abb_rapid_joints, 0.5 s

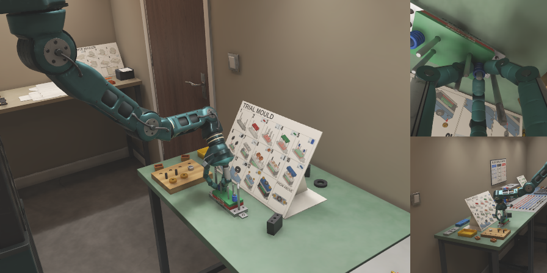R joints -17 36 49 -39 -95 -76, 547 69 57, 0 0 -100, -5 100 0, 18, tips 0 -17 152, 15 9 152, -15 8 152. Torso joints 831. Base. Camera -3 -961 746, 40 83 -39, 88 -46 -7
MoveAbsJ [-16.6,35.6,48.9,-38.5,-94.5,-76.0], vmax, fine, tool0;
g_MoveTo 17.5;
Set_thumb [0.0,-16.8,151.7];
Set_index [15.1,8.7,151.9];
Set_middle [-14.6,8.5,151.7];
Set_torso [830.6];
Set_base [0.0,0.0,0.0];

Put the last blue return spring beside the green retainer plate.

MoveAbsJ [-16.4,33.9,61.6,-39.6,-102.6,-83.5], vmax, fine, tool0;
g_MoveTo 18.0;
Set_thumb [0.0,-18.0,151.8];
Set_index [14.8,9.0,152.1];
Set_middle [-14.3,8.4,151.8];
Set_base [0.1,0.0,0.0];
